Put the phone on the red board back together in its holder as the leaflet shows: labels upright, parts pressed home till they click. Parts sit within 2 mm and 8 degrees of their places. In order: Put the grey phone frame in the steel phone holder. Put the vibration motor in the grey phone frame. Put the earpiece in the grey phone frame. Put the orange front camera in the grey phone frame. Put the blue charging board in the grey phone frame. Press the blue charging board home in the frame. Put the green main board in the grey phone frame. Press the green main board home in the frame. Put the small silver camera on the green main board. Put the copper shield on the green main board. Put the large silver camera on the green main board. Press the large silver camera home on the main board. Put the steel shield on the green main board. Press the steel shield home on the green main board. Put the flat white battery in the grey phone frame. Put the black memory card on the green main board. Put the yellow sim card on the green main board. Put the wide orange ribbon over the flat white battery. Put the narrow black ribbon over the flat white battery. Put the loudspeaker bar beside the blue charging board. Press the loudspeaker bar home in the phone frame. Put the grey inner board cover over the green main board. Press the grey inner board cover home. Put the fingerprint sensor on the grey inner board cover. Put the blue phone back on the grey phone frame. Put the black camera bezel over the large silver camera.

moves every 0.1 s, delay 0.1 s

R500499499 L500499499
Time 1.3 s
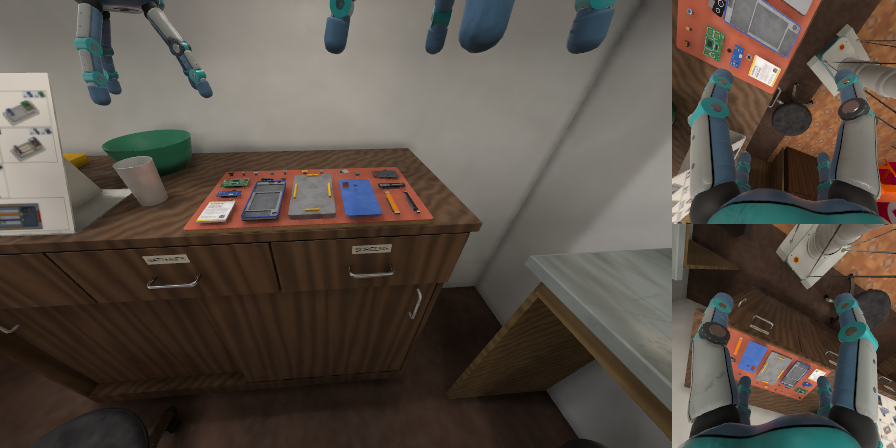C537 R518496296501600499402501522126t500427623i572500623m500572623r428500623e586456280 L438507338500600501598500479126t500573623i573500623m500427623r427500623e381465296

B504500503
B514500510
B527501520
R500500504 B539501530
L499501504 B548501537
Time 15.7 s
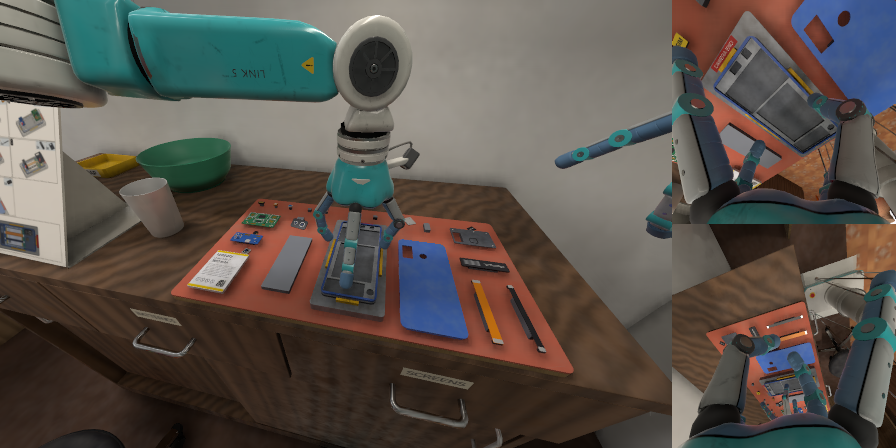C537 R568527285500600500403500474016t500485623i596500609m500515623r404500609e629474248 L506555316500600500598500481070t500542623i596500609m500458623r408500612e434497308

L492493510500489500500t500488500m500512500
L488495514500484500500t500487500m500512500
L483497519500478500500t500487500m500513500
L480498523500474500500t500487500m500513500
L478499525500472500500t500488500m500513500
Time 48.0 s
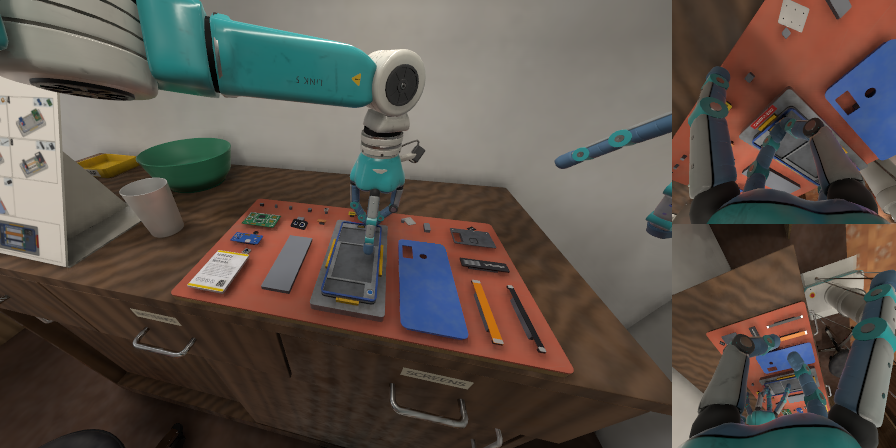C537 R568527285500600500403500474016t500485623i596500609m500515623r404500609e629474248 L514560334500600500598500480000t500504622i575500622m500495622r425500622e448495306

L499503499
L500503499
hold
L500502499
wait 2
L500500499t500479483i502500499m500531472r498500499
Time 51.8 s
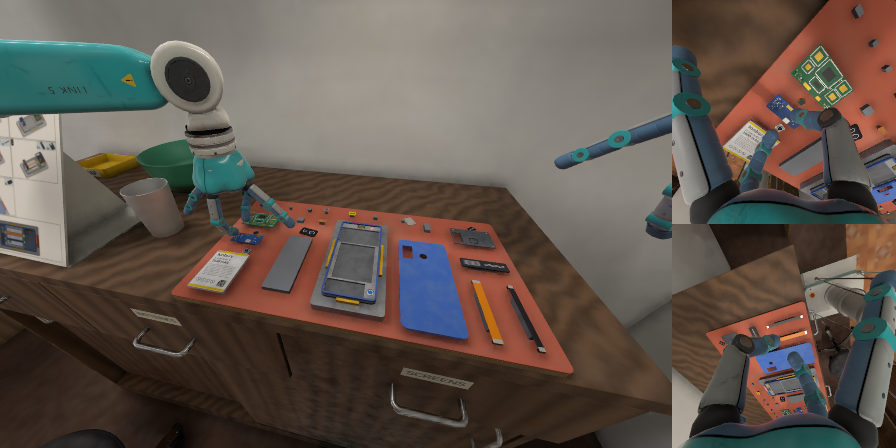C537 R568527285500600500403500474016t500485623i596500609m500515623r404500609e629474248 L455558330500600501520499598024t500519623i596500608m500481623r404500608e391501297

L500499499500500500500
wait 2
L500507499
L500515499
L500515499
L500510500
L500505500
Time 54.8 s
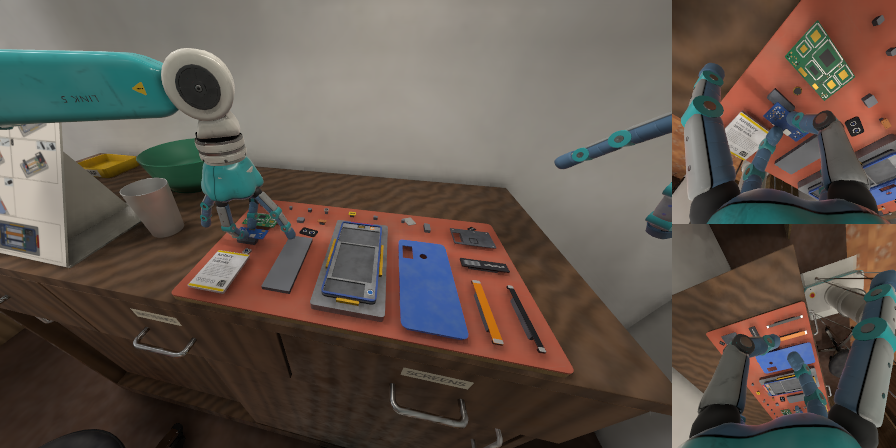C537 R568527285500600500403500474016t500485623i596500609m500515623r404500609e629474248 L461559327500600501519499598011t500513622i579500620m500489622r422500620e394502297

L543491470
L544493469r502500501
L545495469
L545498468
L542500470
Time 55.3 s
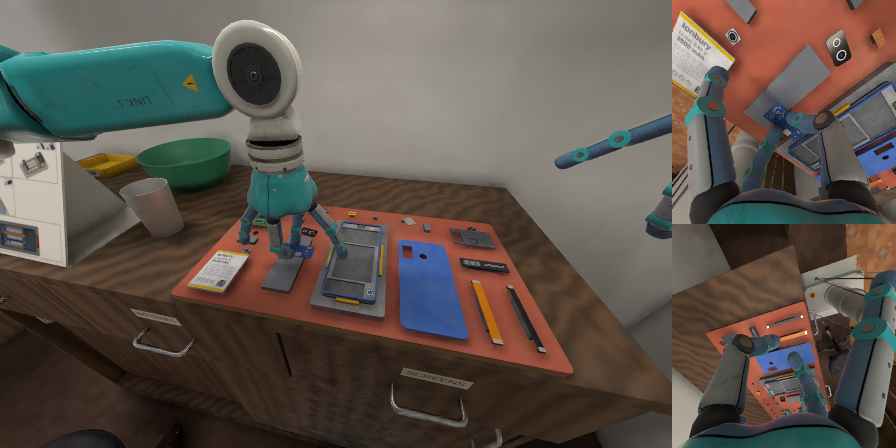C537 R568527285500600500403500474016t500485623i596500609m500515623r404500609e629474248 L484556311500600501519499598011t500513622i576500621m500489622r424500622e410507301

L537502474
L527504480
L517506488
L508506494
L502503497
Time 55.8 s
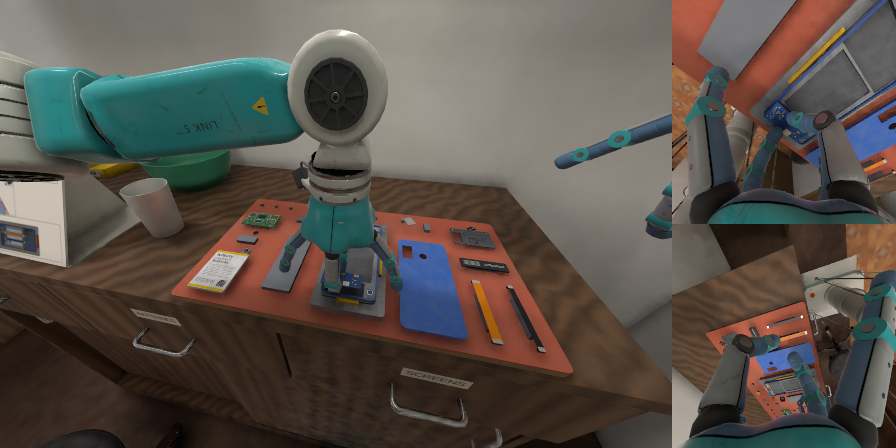C537 R568527285500600500403500474016t500485623i596500609m500515623r404500609e629474248 L499559301500600501519499598011t500513622i576500621m500489622r425500622e427511301

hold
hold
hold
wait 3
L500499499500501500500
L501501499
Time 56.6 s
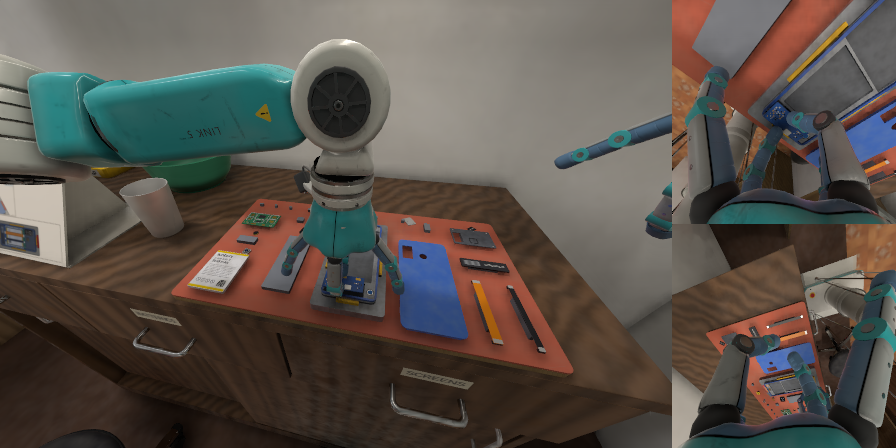C537 R568527285500600500403500474016t500485623i596500609m500515623r404500609e629474248 L500560300500600501519499598011t500513622i576500621m500489622r425500622e428512301

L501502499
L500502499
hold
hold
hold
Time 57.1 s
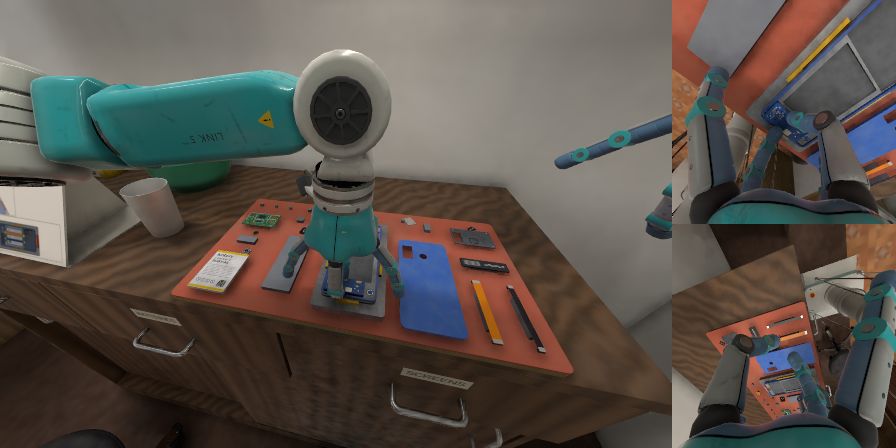C537 R568527285500600500403500474016t500485623i596500609m500515623r404500609e629474248 L500561300500600501520499598011t500513622i576500621m500489622r425500622e428512301

L500499499
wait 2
Lt500490494i501500500m500515491r498500499
Lt500495497i509500495m500507496r491500495
Lt500501500i516500491m500497500r483500490
Lt500504501i515500490m500494501
Li511500492m500493501r490500493
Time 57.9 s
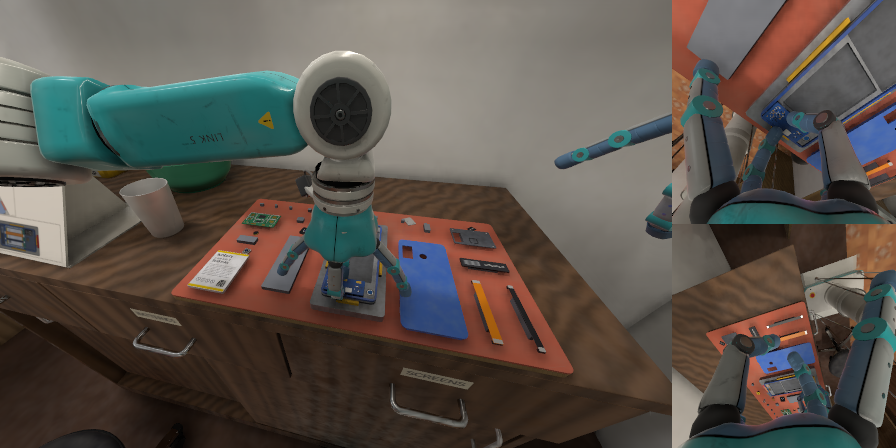C537 R568527285500600500403500474016t500485623i596500609m500515623r404500609e629474248 L500561300500600501520499598012t500514622i587500616m500488622r413500616e428512301

Lt500504501m500495501r493500494
Lm500498501
hold
L499496499
L499494499
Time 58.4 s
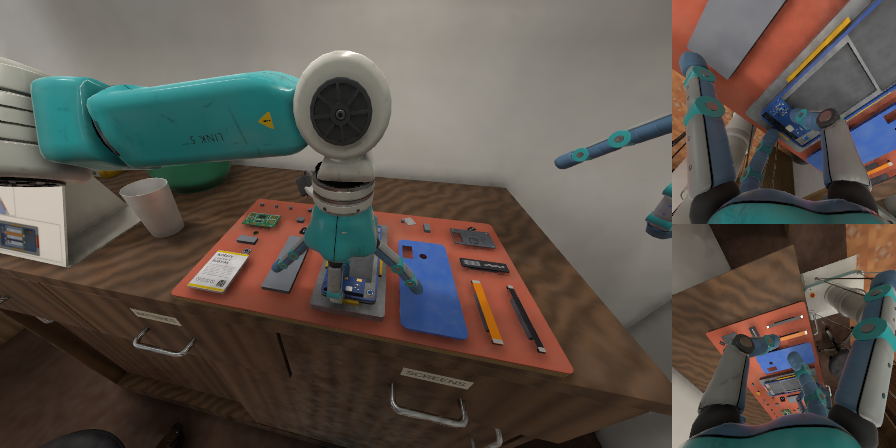C537 R568527285500600500403500474016t500485623i596500609m500515623r404500609e629474248 L500561300500600501520499598023t500518623i591500613m500482623r404500609e428512301

L500493500
L500492500
L500493499
Lt500499500
hold
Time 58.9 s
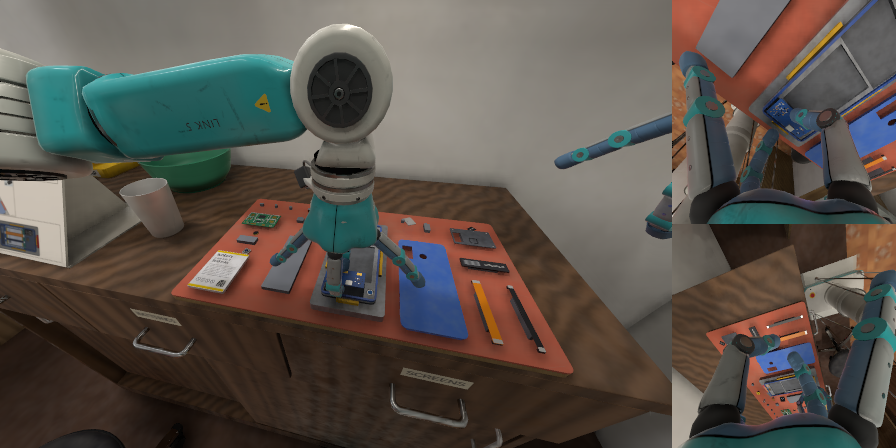C537 R568527285500600500403500474016t500485623i596500609m500515623r404500609e629474248 L500558300500600501520499598022t500518623i592500613m500482624r404500608e428511301

hold
Lt500499500
L500499498
L499501496
L499502495
L499503496
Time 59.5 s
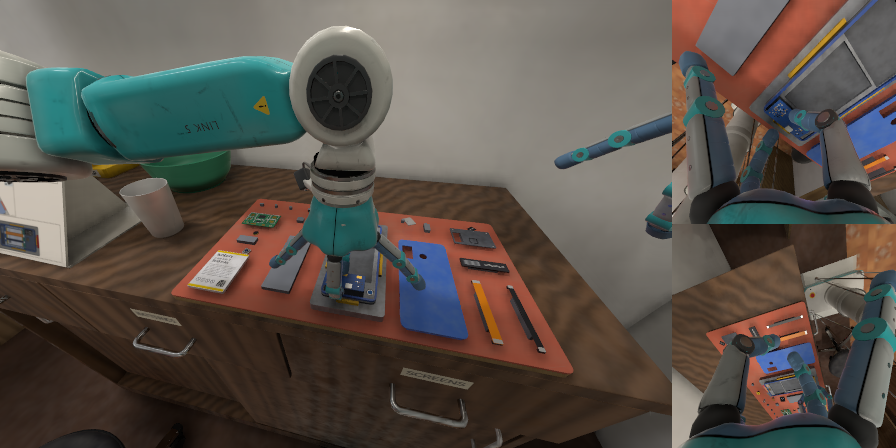C537 R568527285500600500403500474016t500485623i596500609m500515623r404500609e629474248 L500558300500600501520499598021t500517623i592500613m500482624r404500608e428511301

L500503497
L500503499
L500503500
L500502499
L500501499
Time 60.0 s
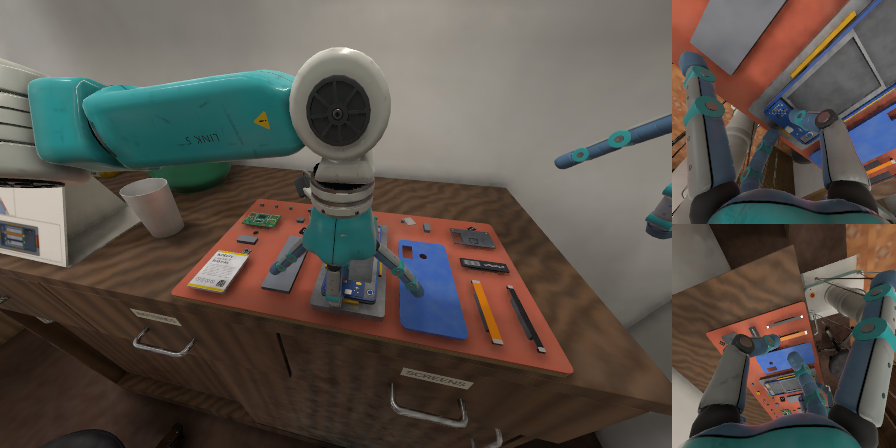C537 R568527285500600500403500474016t500485623i596500609m500515623r404500609e629474248 L500561299500600501520499598021t500517623i592500613m500482624r404500608e427513300

L499501499
hold
hold
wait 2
L500499500t500504500m500497500
hold
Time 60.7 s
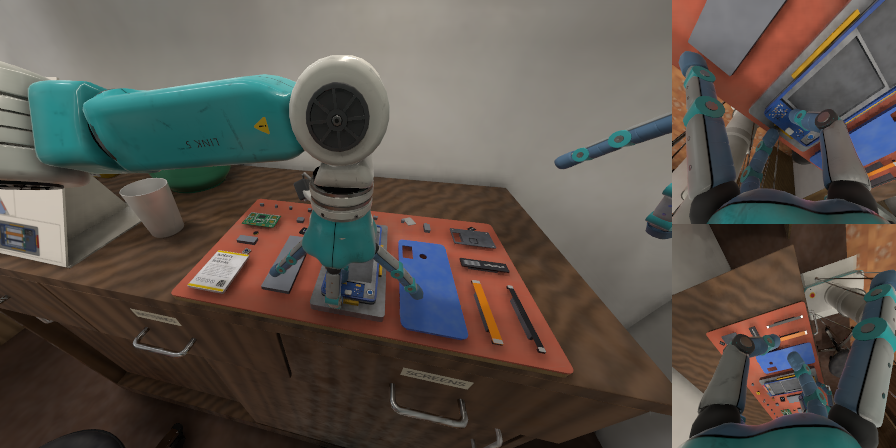C537 R568527285500600500403500474016t500485623i596500609m500515623r404500609e629474248 L499562299500600501520499598021t500517623i592500613m500482624r404500608e427513300

L501498500t500503500
L501498500
L500498501
L500498501
L500498500
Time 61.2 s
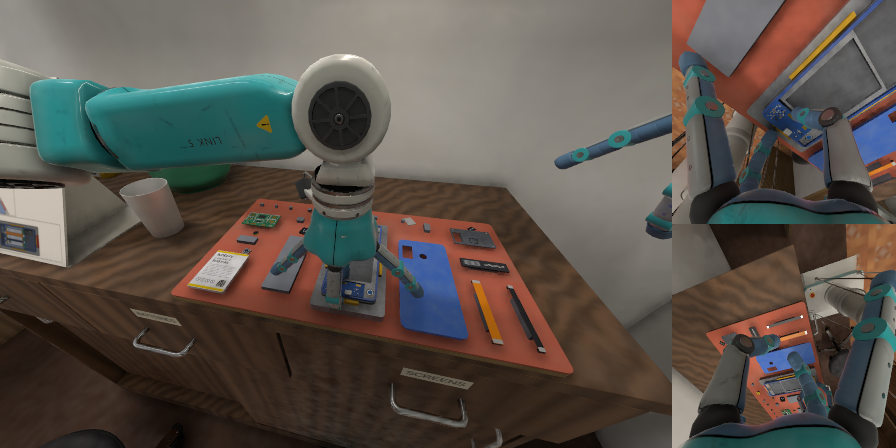C537 R568527285500600500403500474016t500485623i596500609m500515623r404500609e629474248 L500561299500600501520500598027t500520623i592500613m500480624r404500608e428513300

L500498499
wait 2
L502498499
L504497499
L505497499
L505497500
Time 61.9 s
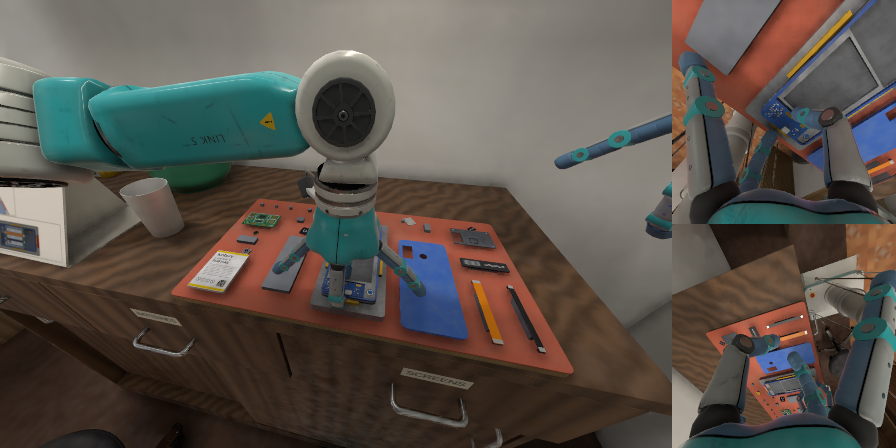C537 R568527285500600500403500474016t500485623i596500609m500515623r404500609e629474248 L501561299500600501520499598027t500520623i592500613m500480624r404500608e429512300

L503498501
L501499502
L500499502
L501498502
L501498502
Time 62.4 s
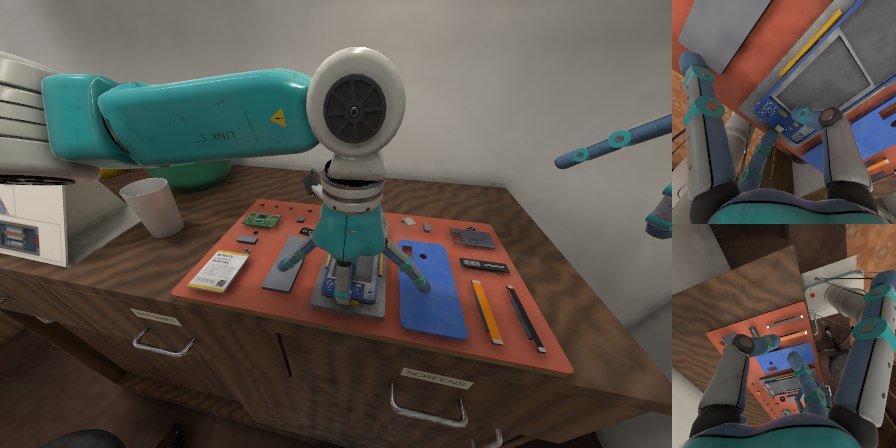C537 R568527285500600500403500474016t500485623i596500609m500515623r404500609e629474248 L502561300500600501520500598027t500520623i592500613m500480624r404500608e430512301

L500499502
L499498501
L499496500
L498493498
L496492497
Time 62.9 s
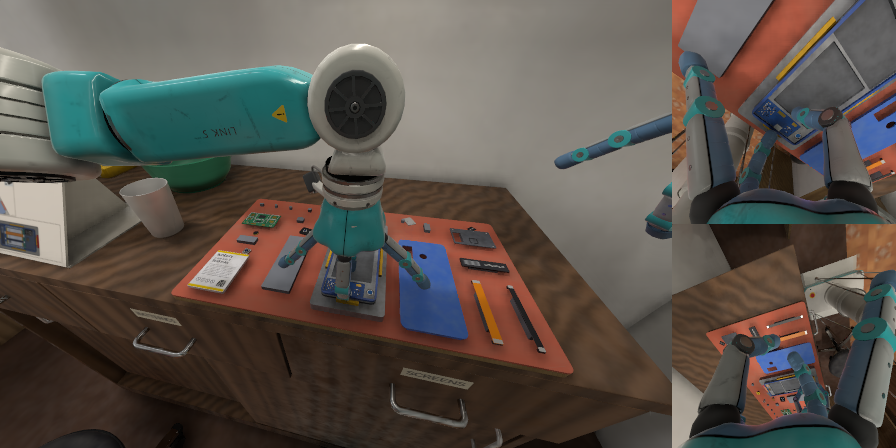C537 R568527285500600500403500474016t500485623i596500609m500515623r404500609e629474248 L502560301500600501520499598027t500520623i592500613m500480624r404500608e430511301

L497494498
hold
hold
hold
L499500499t500495500i505500496m500506500
L499502499
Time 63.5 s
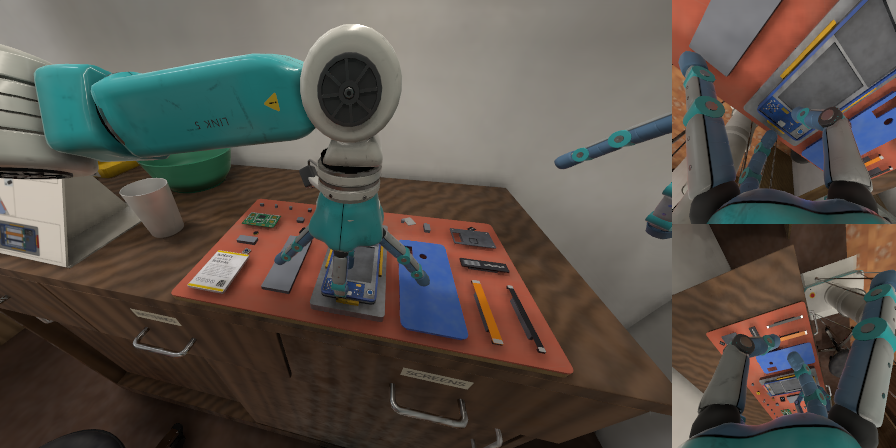C537 R568527285500600500403500474016t500485623i596500609m500515623r404500609e629474248 L501558301500600501520499598027t500520623i592500613m500480624r404500608e429511301

L499503499t500495500m500506500
L500503499t500495500m500507499
L500502499t500495500m500506500
L499502499t500495500m500505500
L499502499t500496498m500506497
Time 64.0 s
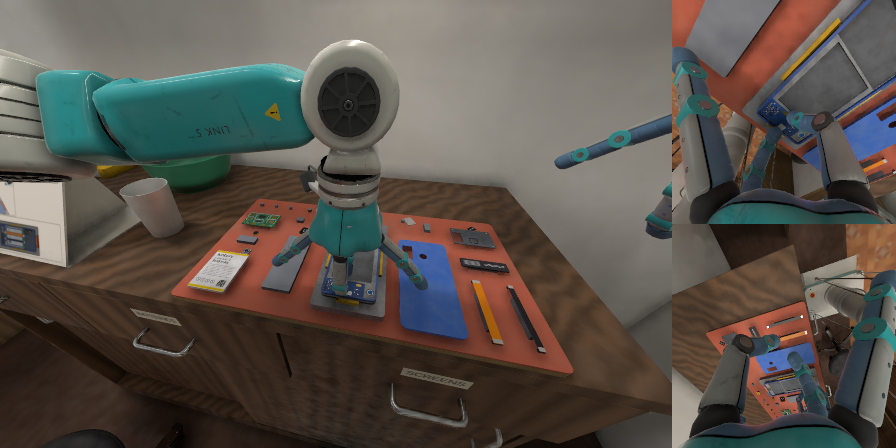C537 R568527285500600500403500474016t500485623i596500609m500515623r404500609e629474248 L501560301500600501520500598011t500513623i596500609m500488624r404500608e429511301

L499502499t500490494i498500501m500516491r501500502
L500504499t500499500i501500499m500501500r499500500
L500506499m500496502
L500508499i502500498
L500510499i503500497
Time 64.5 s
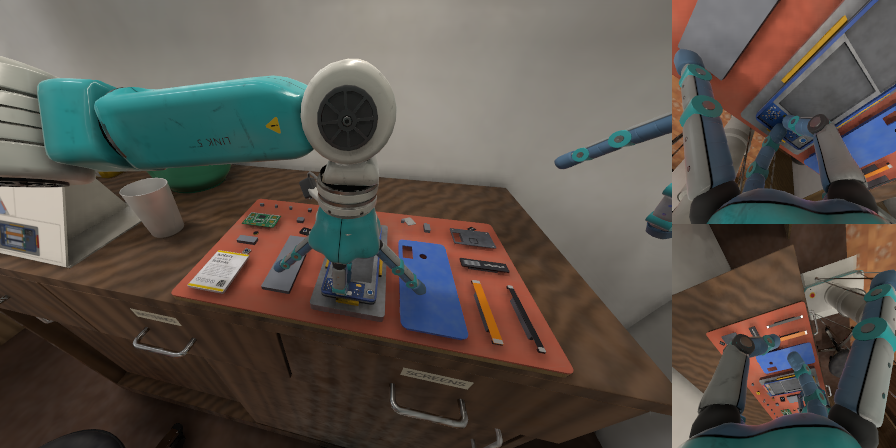C537 R568527285500600500403500474016t500485623i596500609m500515623r404500609e629474248 L501562301500600501520499598000t500507622i594500611m500495622r403500608e429512300

L499511498500500500500t500503502m500496502
Lt500501501i502500498m500501500
Lt500496498i500500499m500508496r502500502
Lt500491494i498500502m500515490r505500504
Lt500489493i496500503m500518488r507500506
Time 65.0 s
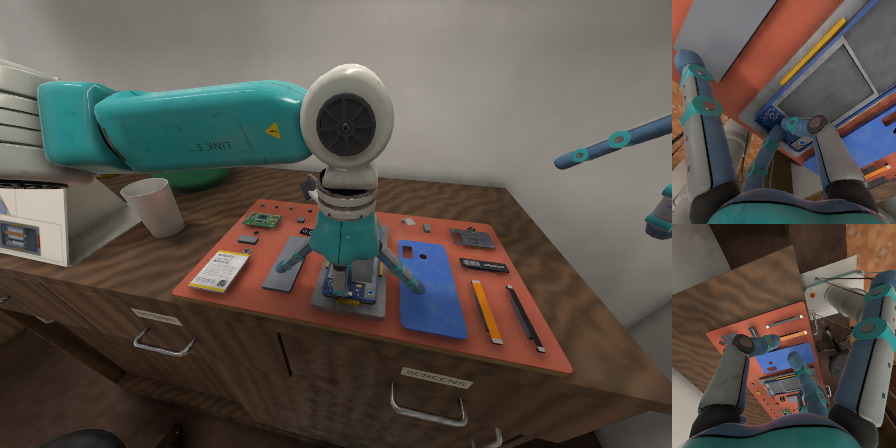C537 R568527285500600500403500474016t500485623i596500609m500515623r404500609e629474248 L501563302501600502520498598000t500505620i593500612m500495620r404500609e429513301

Lt500488493i496500503m500519487
Lt500486491i496500503m500522484r505500504
Lt500485490i495500503m500523482r505500504
L499507497t500486491m500522483
L499502497t500491494i500500499m500516489r500500499
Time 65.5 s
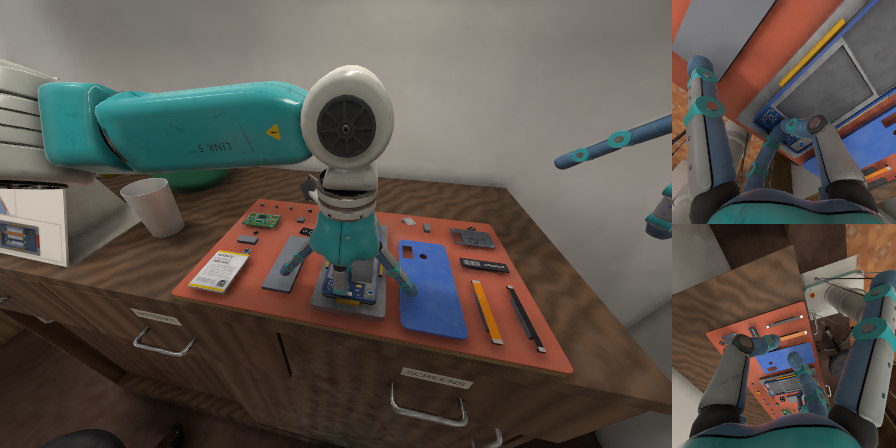C537 R568527285500600500403500474016t500485623i596500609m500515623r404500609e629474248 L501563302501600502520498598000t500504619i587500616m500497619r412500616e429513300

L499495497t500501500i508500494m500502498r496500497
L499489497t500508503i511500492m500492503r493500495
L499484499t500508503i510500493m500491503r491500493
L499483499m500492503
L500485499
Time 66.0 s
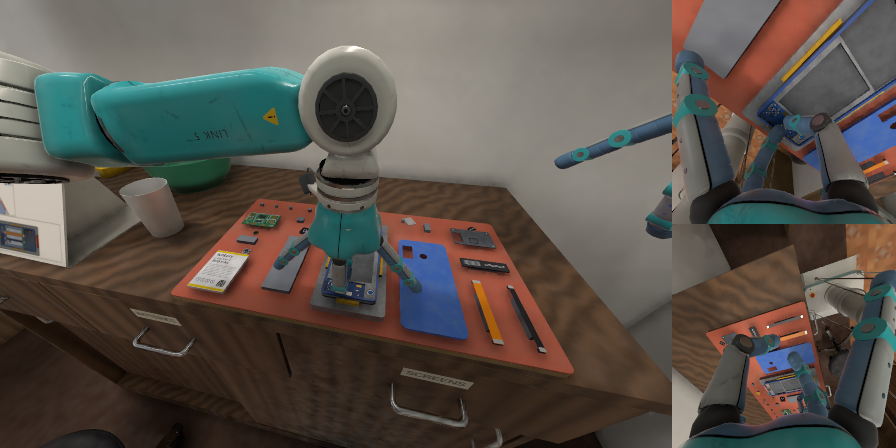C537 R568527285500600500403500474016t500485623i596500609m500515623r404500609e629474248 L501560301500600501520499598005t500510622i594500610m500492621r408500612e429511301

L500491499m500498501r498500498
L500496499i501500499
hold
Lr498500498
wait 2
L495495505t500509500m500491500
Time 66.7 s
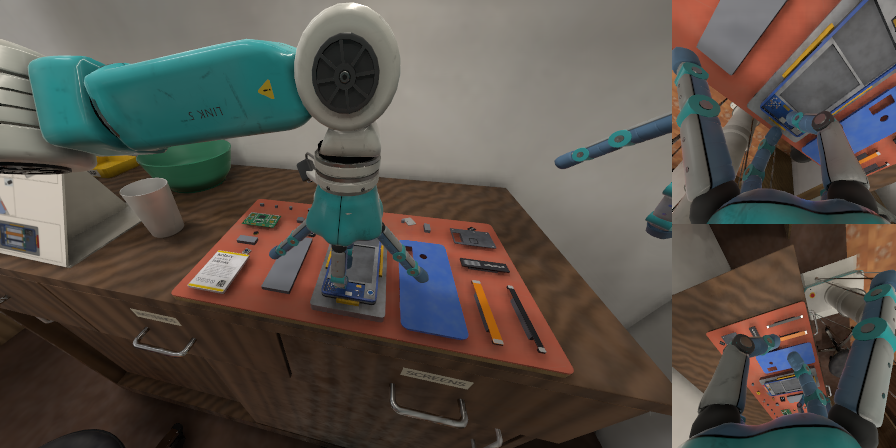C537 R568527285500600500403500474016t500485623i596500609m500515623r404500609e629474248 L501556301500600501520499598012t500513623i595500610m500487623r405500610e429510302

L489491512t500514500m500486500
L479491522
L470495530
L465499535
L464500538
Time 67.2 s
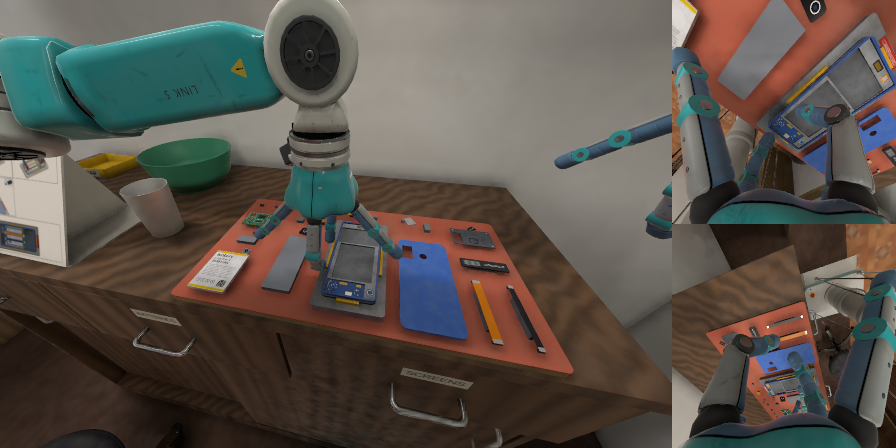C537 R568527285500600500403500474016t500485623i596500609m500515623r404500609e629474248 L494553308500600501520499598037t500526623i595500610m500476623r405500610e420506304

L463500539
L463501539
L462503539500499501500e478495496
L463504538
L467505534
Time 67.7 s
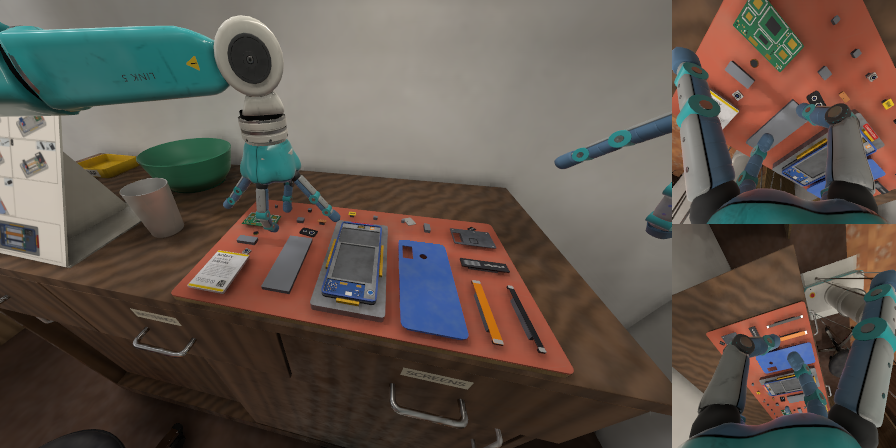C537 R568527285500600500403500474016t500485623i596500609m500515623r404500609e629474248 L472554331500600501520499598040t500527623i595500610m500473623r405500610e406501303

L473505529
L482506519
L489507510
L495504503
L498501500
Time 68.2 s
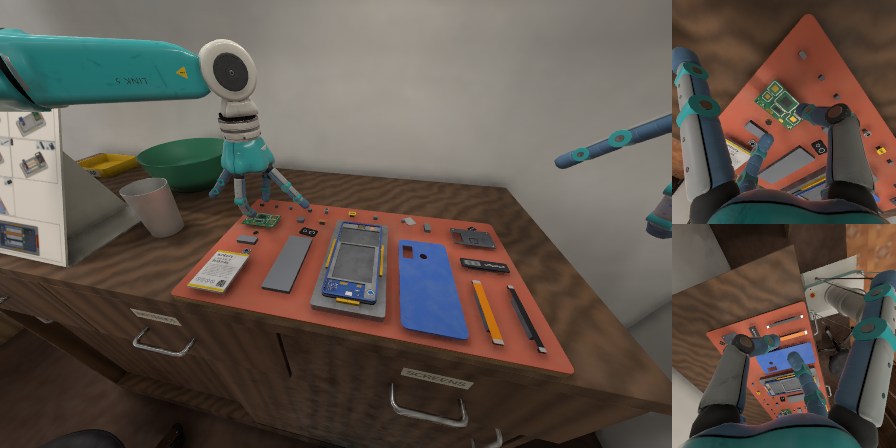C537 R568527285500600500403500474016t500485623i596500609m500515623r404500609e629474248 L460558344500600500519500598040t500527623i595500610m500473623r405500610e401500302

hold
hold
hold
L500507499
L500514499
L500515499
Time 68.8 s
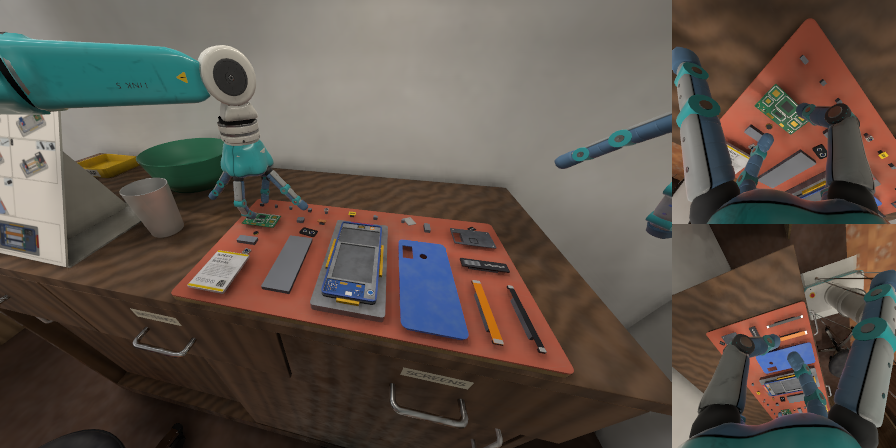C537 R568527285500600500403500474016t500485623i596500609m500515623r404500609e629474248 L459560345500600501519499598040t500527623i595500610m500473623r405500610e401501302

L501510499
L500504499
hold
hold
L500499499
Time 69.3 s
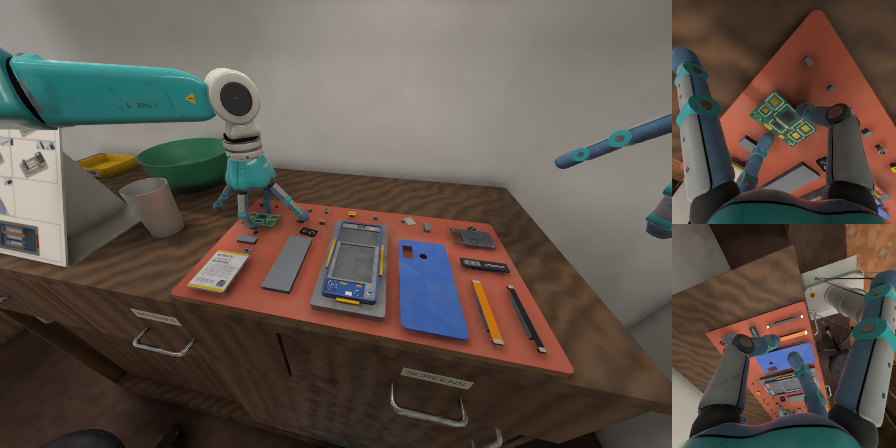C537 R568527285500600500403500474016t500485623i596500609m500515623r404500609e629474248 L459565345499600501519499598040t500527623i595500610m500473623r405500610e402503301

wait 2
Lt500496500m500504500r499500499
Lt500489500m500511500
Lt500497499i501500499m500506498
Lt500496498i499500501m500508497r501500500
Lt500495497i498500502m500510496r501500501
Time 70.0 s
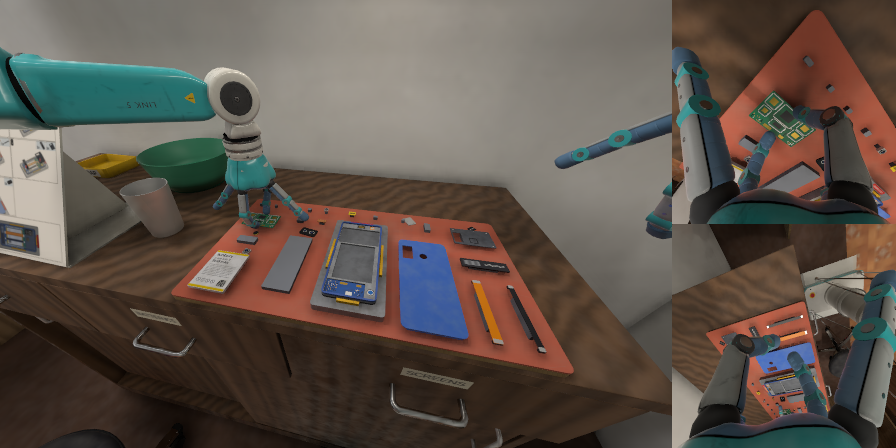C537 R568527285500600500403500474016t500485623i596500609m500515623r404500609e629474248 L459565345500600501519499598032t500523623i595500610m500478623r406500610e402503301

Lt500493498i498500502m500510497r501500501
Lt500494499i497500502m500510497r501500501
Lt500493498i497500502m500512496r502500501
Lt500492497i497500502m500513495r503500502
Lt500491496i495500504m500514493
L500498500t500490496i494500504m500516493r505500504
L500495500m500517492r506500504
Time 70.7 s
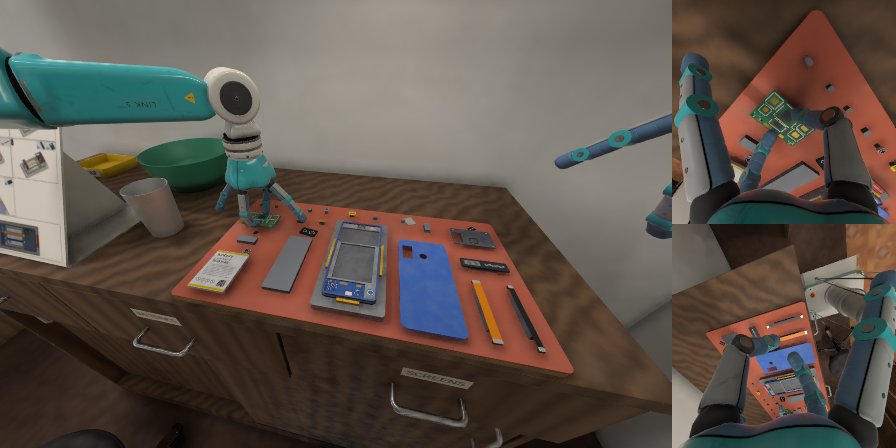C537 R568527285500600500403500474016t500485623i596500609m500515623r404500609e629474248 L459565345500600501519499598027t500520622i590500614m500480623r411500614e402503301

L502491499t500489495m500518491
L505488497t500488494i496500502m500518490r502500501
L513486494t500493497i494500503m500510495r503500502
L523486491i494500503m500504499r504500502
L536488487t500509505i514500490m500487508r487500490
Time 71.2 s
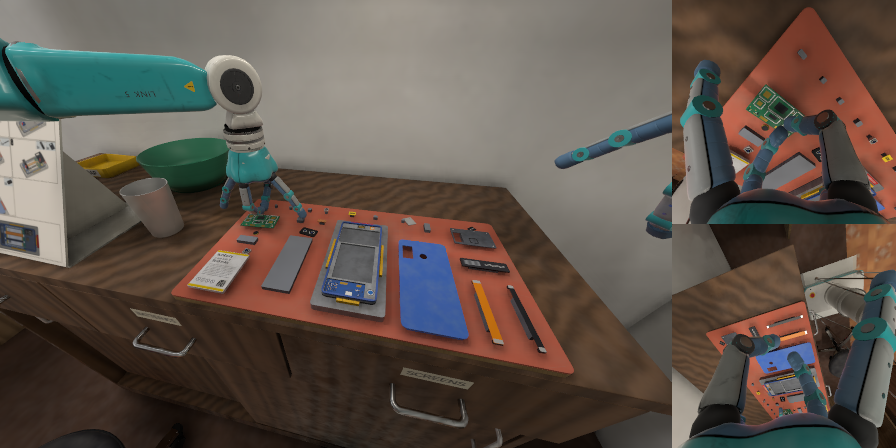C537 R568527285500600500403500474016t500485623i596500609m500515623r404500609e629474248 L462560344500600501519499598000t500509617i582500619m500497614r416500618e403501302

L544490484t500504503i514500491m500495505r488500492
L529494488t500506505m500489507r489500492
L510497495t500502502i507500495r495500495
hold
L499499500r497500497
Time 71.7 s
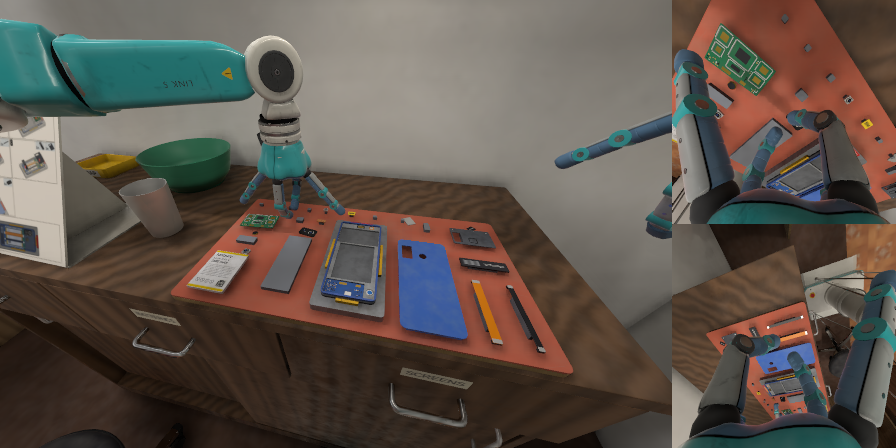C537 R567527285500600500403500474016t500485623i596500609m500515623r404500609e629474248 L477557338499600501519499598015t500515623i594500610m500487622r407500611e413501305

hold
L500498499t500501500m500498500
L500494499t500510500m500490500
L499489499t500512501m500488500
L500489499t500509500
